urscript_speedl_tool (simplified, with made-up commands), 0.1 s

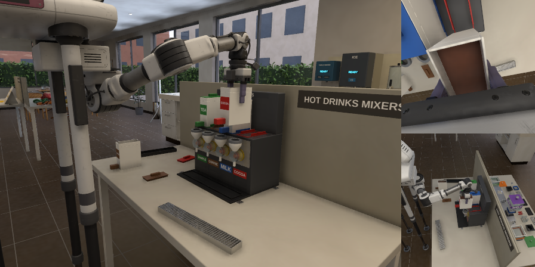R 142 97 1083, -2 100 0, 60 1 -80, 56. Base. Camera 1246, 0 21 98, 100 0 0

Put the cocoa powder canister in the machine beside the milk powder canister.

speedl(in_tool([0.265, -0.009, 0.057, 0.00, 0.00, 0.00]), a=5)
rq_move(134)
set_base([0.000, 0.000, 0.00])
